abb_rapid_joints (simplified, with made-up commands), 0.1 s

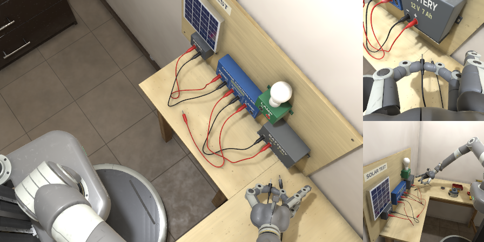R joints 75 64 37 94 19 46 -49, 605 -271 119, 57 54 -61, 71 -70 4, 3, tips 0 -16 159, 30 107 171, 0 10 161, -30 94 176. Torso joints 844. Base. Camera 272 -275 1388, 15 26 -95, 85 -52 0
MoveAbsJ [74.6,64.2,36.8,94.4,19.0,45.6,-48.7], v10, fine, tool0;
g_MoveTo 3.2;
Set_thumb [0.0,-16.3,158.6];
Set_index [30.3,107.2,170.8];
Set_middle [0.0,10.1,160.6];
Set_ring [-30.3,94.4,176.3];
Set_torso [843.8];
Set_base [0.0,0.0,0.0];

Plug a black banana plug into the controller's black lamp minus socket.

MoveAbsJ [75.1,58.1,35.9,98.3,20.9,49.3,-42.3], v300, fine, tool0;
g_MoveTo 0.0;
Set_thumb [0.0,0.7,147.1];
Set_index [30.3,106.8,171.2];
Set_middle [0.0,-15.4,143.2];
Set_ring [-30.3,95.3,176.1];
Set_base [0.1,0.0,0.0];
